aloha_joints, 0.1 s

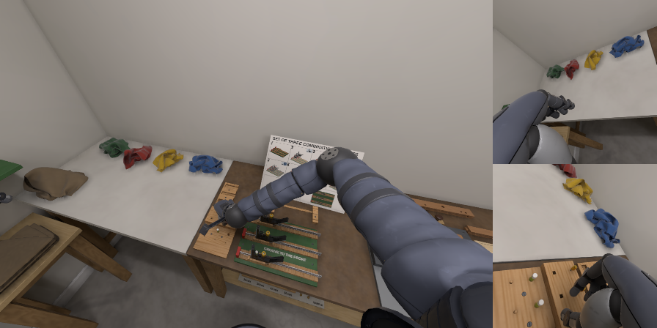R joints 78 17 -124 93 21 -50 102, 532 -16 74, 6 2 -100, 96 28 7, 9, tips 16 30 124, 15 64 126, 6 43 74, -10 40 66, -21 39 60. L joints 103 97 -68 133 91 -87 37, 372 371 478, 0 0 -100, -100 0 0, 96, tips 15 12 123, 21 -106 124, 4 -106 125, -13 -107 122, -28 -104 102. Torso joints 890. Base. Camera 131 -20 745, 71 -18 -68, -24 -97 0
[1.797, 1.688, -1.188, 2.320, 1.582, -1.513, 0.643, 1.00, 0.015, 0.012, 0.123, 0.021, -0.106, 0.124, 0.004, -0.106, 0.125, -0.013, -0.107, 0.122, -0.028, -0.104, 0.102, 1.361, 0.297, -2.171, 1.618, 0.371, -0.877, 1.787, 0.10, 0.016, 0.030, 0.124, 0.015, 0.064, 0.126, 0.006, 0.043, 0.074, -0.010, 0.040, 0.066, -0.021, 0.039, 0.060, 0.890, 0.000, 0.000, 0.000]

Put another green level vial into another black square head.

[1.798, 1.687, -1.186, 2.322, 1.584, -1.515, 0.645, 1.00, 0.015, 0.012, 0.123, 0.021, -0.106, 0.124, 0.004, -0.106, 0.125, -0.013, -0.107, 0.122, -0.028, -0.104, 0.102, 1.298, 0.258, -2.177, 1.537, 0.317, -0.809, 1.764, 0.10, 0.016, 0.030, 0.124, 0.015, 0.064, 0.126, 0.006, 0.043, 0.074, -0.010, 0.041, 0.065, -0.021, 0.039, 0.060, 0.890, 0.000, 0.000, 0.000]
